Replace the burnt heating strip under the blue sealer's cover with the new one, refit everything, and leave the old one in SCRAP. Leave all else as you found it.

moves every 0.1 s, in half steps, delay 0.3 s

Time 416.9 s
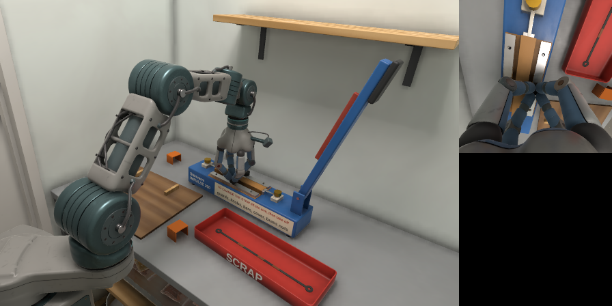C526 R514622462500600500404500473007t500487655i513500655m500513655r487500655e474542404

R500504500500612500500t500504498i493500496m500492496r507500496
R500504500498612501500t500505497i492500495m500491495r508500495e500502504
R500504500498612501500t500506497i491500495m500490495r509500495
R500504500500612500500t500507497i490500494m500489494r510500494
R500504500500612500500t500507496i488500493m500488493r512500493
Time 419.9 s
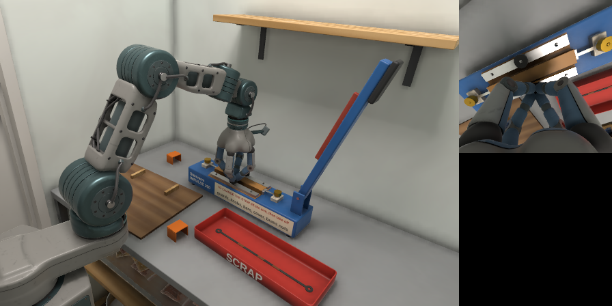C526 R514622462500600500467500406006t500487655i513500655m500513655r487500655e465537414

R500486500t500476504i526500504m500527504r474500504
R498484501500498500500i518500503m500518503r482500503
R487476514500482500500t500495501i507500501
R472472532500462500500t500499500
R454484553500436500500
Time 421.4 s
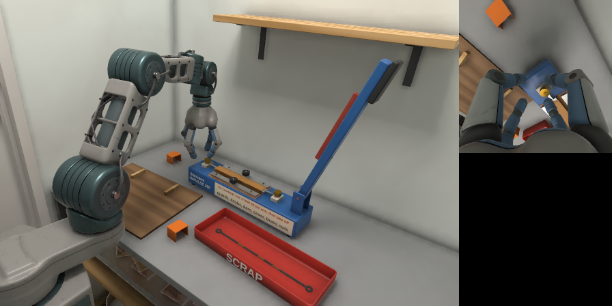C526 R483618497500600500593500463056t500463657i537500657m500537658r463500657e454542432

R439538571500410500500
R440536569501414502500
R441534566503418501500
R455528551502436499500
R469518534502456499500
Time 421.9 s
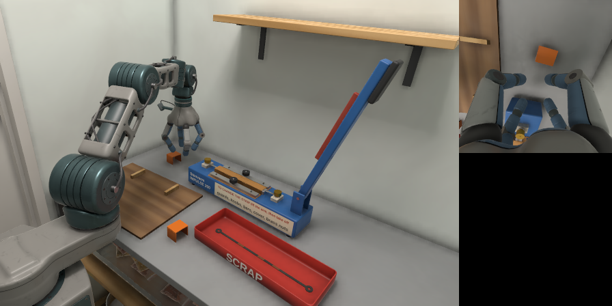C526 R466627517500600499589500546056t500463657i537500657m500537658r462500657e447554448

R487508517500478500500
hold
R500500500
hold
hold
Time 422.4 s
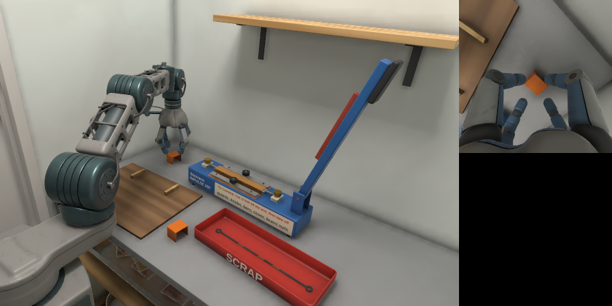C526 R459631525500600499567500574056t500463657i537500657m500537658r462500657e443561455

hold
R501510502
R499520503501498502500
R499526503
R501526502
R500526500e505510502
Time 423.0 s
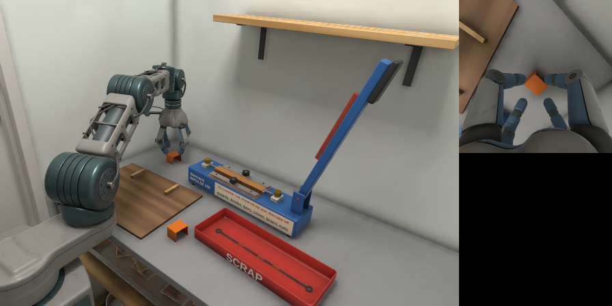C526 R459633525500600500567500574056t500463657i537500657m500537658r462500657e443562456

R500522500e506510499
R502512499
hold
hold
hold
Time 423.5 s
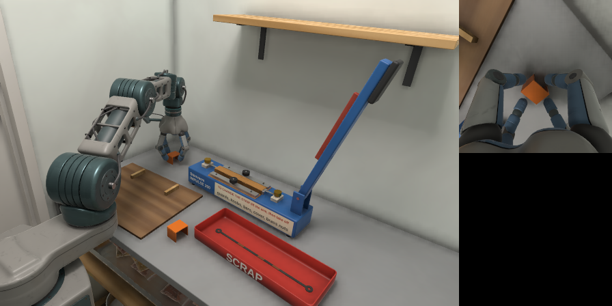C526 R459639526500600500567500574056t500463657i537500657m500537658r462500657e445564456

hold
hold
Rt500511500m500489500
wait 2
Rt500504499m500494499
Rt500506499m500491498
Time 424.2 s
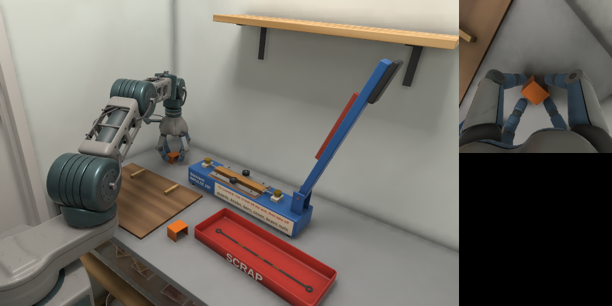C526 R459639526500600500567500574045t500468658i537500657m500532658r462500657e445564456

Rt500508498m500488497
Rt500510497m500485496
Rt500512496m500482494
Rt500513495m500480492
Rt500514494m500479490
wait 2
R502484499
R508466493
R528454473
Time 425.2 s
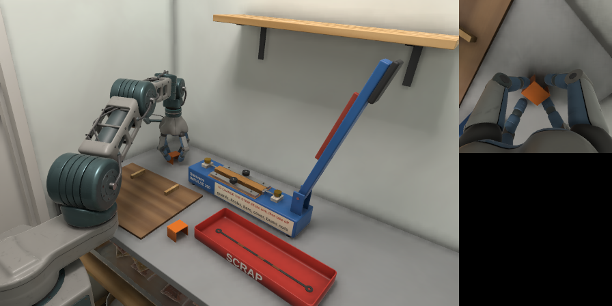C526 R459639526500600500567500574037t500473658i537500657m500529659r462500657e445564456

R550452451
R561450438500498500500
R562452435
R564454434
R566456435
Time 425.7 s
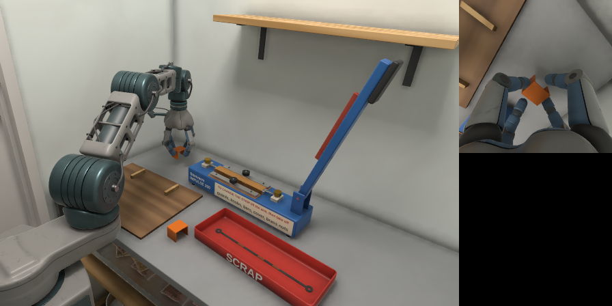C526 R468628517500600500566500575037t500473658i537500657m500529659r462500657e450555447

R568456434
R565458433498498501500
R562468435
R557482442
R535506464e519496473
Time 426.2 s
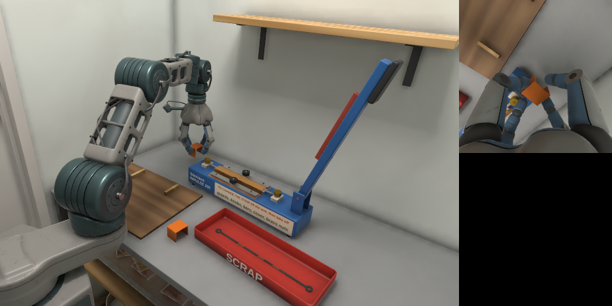C526 R485616499500600500565500576037t500473658i537500657m500529659r462500657e458545432

R514524488e511506491
R503524501e504506500
R498514501
hold
hold
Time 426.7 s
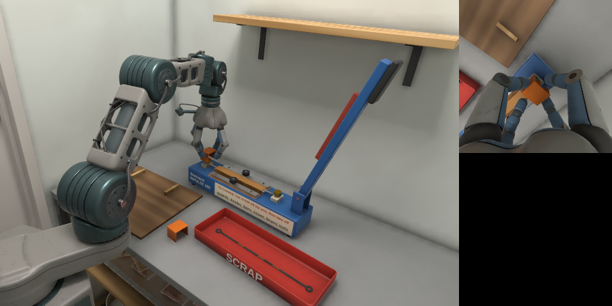C526 R493617491500600500565500576037t500473658i537500657m500529659r462500657e463544426

hold
R497504499501498497500
R496508498502498496500
R497512499
R500514500
R500516500
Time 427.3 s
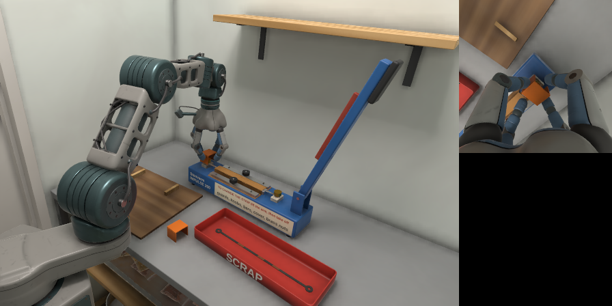C526 R493619491501600500565499576037t500473658i537500657m500529659r462500657e462543426

R500514500
hold
R502504499
hold
R500500500
